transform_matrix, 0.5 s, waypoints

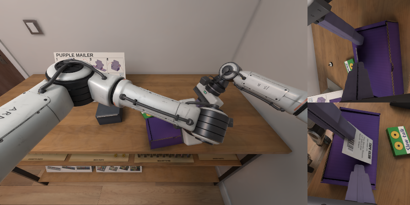R 530 -105 91, -14 48 -87, 96 29 1, 0. L 478 -54 138, 66 13 -74, -71 -22 -67, 0. Base. Head 6 43. Camera 152 8 526, 73 7 -68, 10 -99 0
right matrix: -0.256 0.956 -0.142 0.530 0.827 0.292 0.481 -0.105 0.501 0.006 -0.865 0.091; gripper: 0.000
left matrix: 0.253 -0.706 0.662 0.478 -0.966 -0.221 0.133 -0.054 0.052 -0.673 -0.738 0.138; gripper: 0.000
base: 0.000 0.000 0.000
head: 0.101 0.749

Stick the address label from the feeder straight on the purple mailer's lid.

right matrix: -0.262 0.954 -0.146 0.532 0.825 0.300 0.478 -0.082 0.500 0.005 -0.866 0.107
left matrix: 0.252 -0.711 0.656 0.464 -0.966 -0.220 0.132 -0.058 0.051 -0.668 -0.743 0.111
